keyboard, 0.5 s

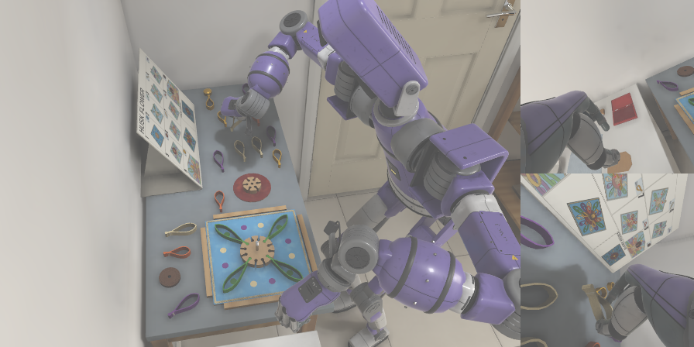R -81 1036 1219, 22 80 56, -93 -1 37, 14, tips 15 28 124, 15 69 126, 6 44 64, -10 42 57. L 69 885 423, 0 100 -1, 90 0 43, 20, tips 15 -22 124, 15 -71 125, 7 -43 74, -10 -40 66. Base. Camera 1106, 0 74 68, 100 1 0

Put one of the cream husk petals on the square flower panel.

R> d37 r7 s125 i2 e18 l1 x14 middle 0 1 -1 ring 0 1 -1 L> x1
